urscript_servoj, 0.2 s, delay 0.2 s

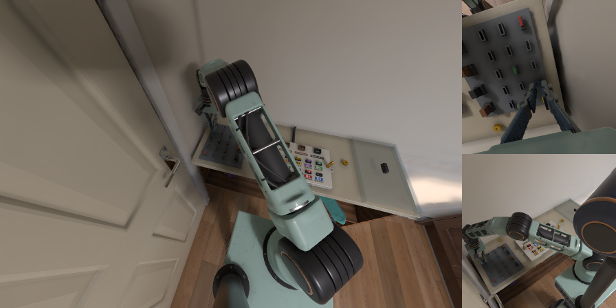R joints -47 61 -13 62 13 59 32, 519 418 69, 0 0 -100, -3 100 0, 14. Torso joints 440. Base. Camera -13 155 702, 52 15 -84, 28 -96 0
servoj([-0.8175, 1.0588, -0.2215, 1.0793, 0.2292, 1.0292, 0.5587])
rq_move(229)
set_torso([0.440])
set_base([0.000, 0.000, 0.0000])

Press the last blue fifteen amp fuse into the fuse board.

servoj([-0.8128, 1.0958, -0.2147, 1.0809, 0.2322, 0.9903, 0.5551])
set_base([0.000, 0.000, 0.0001])
